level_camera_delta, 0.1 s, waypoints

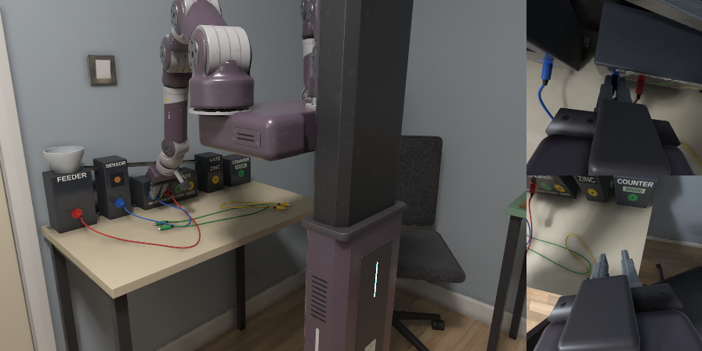R 49 272 1372, -52 82 24, 42 0 91, 26. L -353 396 1224, -43 80 42, 70 0 71, 12. Base. Camera 455, 0 26 96, 100 0 0

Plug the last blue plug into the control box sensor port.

R500500500 L501499500500501500488 B499500500
